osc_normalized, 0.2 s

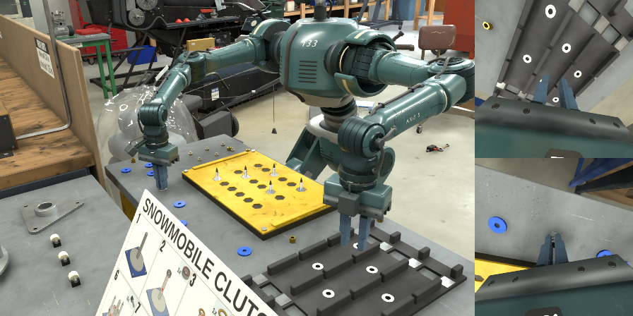R 582 -41 23, 1 0 -100, 47 -88 0, 6. L 442 560 102, 0 0 -100, -35 94 0, 22. Base. Camera 979 1039 585, -48 -78 -40, -84 54 -5

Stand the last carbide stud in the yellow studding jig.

[-0.073, 0.093, 0.104, 0.000, 0.000, 0.000, 1.00, 0.000, 0.000, 0.000, 0.000, 0.000, 0.000, 0.60, 0.000, 0.000, 0.000]
